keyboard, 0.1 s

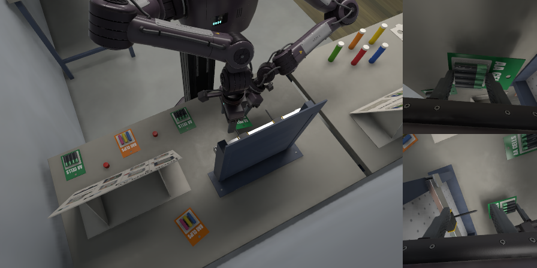R 85 752 419, -2 100 -5, -23 5 97, 67. L 154 961 578, -45 82 -34, 38 -17 -91, 54. Base. Camera 1828, 0 90 44, 100 0 0

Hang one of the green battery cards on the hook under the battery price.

R> a16 f6 w5 i2 e3 l1 z21 L> d7 r4 s2 k4 x2
